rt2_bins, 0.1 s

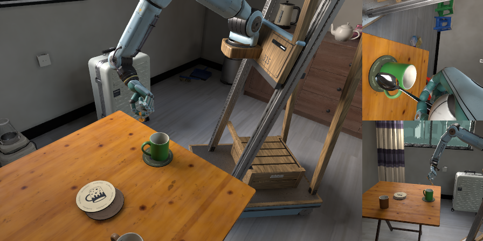R 693 277 810, 17 67 -72, -99 13 -11, 0, tips 18 37 107, 19 52 107, 7 43 69, -10 41 62, -21 39 56. Camera 649 1048 1338, -12 -81 -58, -99 11 6

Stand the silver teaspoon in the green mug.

0 118 140 132 147 128 114 254 128 128 128 128 128 128 128 128 128 128 128 128 128 128 128
